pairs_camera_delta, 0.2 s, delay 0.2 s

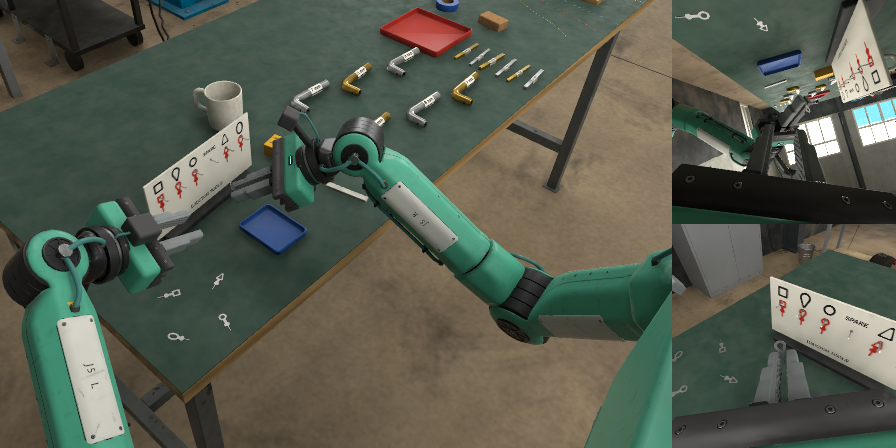R -152 -52 961, -89 29 35, -5 -83 56, 7. L -207 6 836, 54 -22 82, -59 -79 18, 24. Camera 761, 4 -71 -71

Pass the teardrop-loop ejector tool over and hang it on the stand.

R: position x=+10 y=-18 z=+23 rotation rx=-10.0 ry=+21.8 rz=+11.2 grip=+1 | L: position x=-8 y=+12 z=-24 rotation rx=+0.1 ry=+0.1 rz=+0.1
